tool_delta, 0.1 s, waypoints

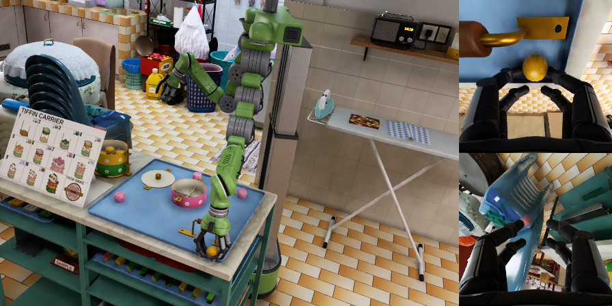R -286 769 2097, -52 85 8, 40 33 -86, 35, tips 18 -26 147, 18 25 146, -18 25 146, -18 -26 146. L 39 918 1044, -6 99 -14, 91 0 -41, 34, tips 18 24 147, 18 -26 147, -18 -18 145, -18 17 145. Base. Camera 1761, 5 46 89, 99 -11 0

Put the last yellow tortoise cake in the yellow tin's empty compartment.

R501500500500500500501t500500500i500500500m500500500r500500500 L501499500500501501482t500492498i500512498m500503499r500498499 B500500500
